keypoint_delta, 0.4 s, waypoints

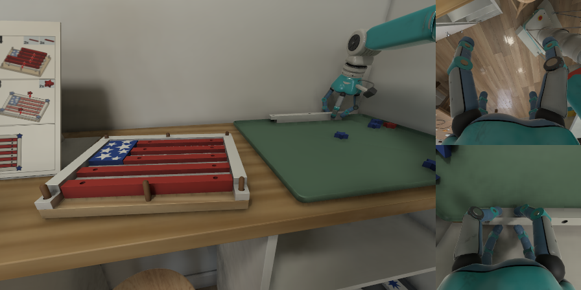R 402 172 660, -3 97 23, -81 -16 56, 33, tips 0 -23 123, 22 0 123, 0 23 124, -24 0 123. L -353 -1 -44, 0 100 0, 79 0 62, 126, tips 0 73 123, 73 0 123, 0 -73 123, -73 0 123. Base. Head -38 24. Camera 201, 0 41 91, 100 0 0

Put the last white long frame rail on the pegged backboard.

R500500500481497513519504487t500528484i464500474m501463475r538500475 L500500500 B500500500
